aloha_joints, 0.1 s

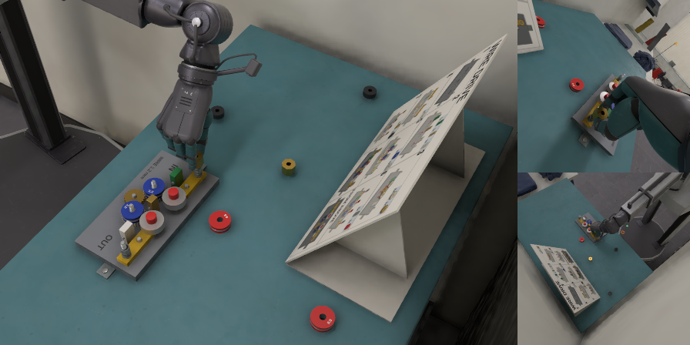R joints -14 83 130 -37 -81 90, 689 45 74, 0 0 -100, 33 -94 0, 2, tips 15 31 122, 17 65 123, 7 32 71, -8 29 65, -17 31 57. Torso joints 703. Base. Camera 1230 -417 890, -41 48 -77, 75 66 1
[-0.241, 1.442, 0.130, -0.654, -1.406, 1.572, 0.02, 0.015, 0.031, 0.122, 0.017, 0.065, 0.123, 0.007, 0.032, 0.071, -0.008, 0.029, 0.065, -0.017, 0.031, 0.057, 0.703, 0.000, 0.000, 0.000]

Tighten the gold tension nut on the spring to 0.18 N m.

[-0.243, 1.443, 0.131, -0.655, -1.412, 1.573, 0.00, 0.020, 0.043, 0.118, 0.018, 0.048, 0.119, 0.007, 0.032, 0.070, -0.009, 0.029, 0.063, -0.016, 0.031, 0.057, 0.703, 0.000, 0.000, 0.000]
